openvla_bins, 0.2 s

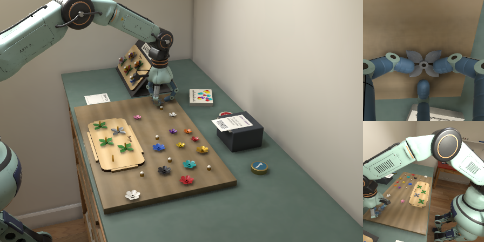R -80 -73 1636, -1 87 49, 23 -48 85, 29, tips 0 -22 133, 20 11 133, -19 11 132. Base. Camera 761, 1 -87 -49

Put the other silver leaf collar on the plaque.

128 128 128 128 128 128 52 128 128 128 128 127 128 130 127 127 128 128 128
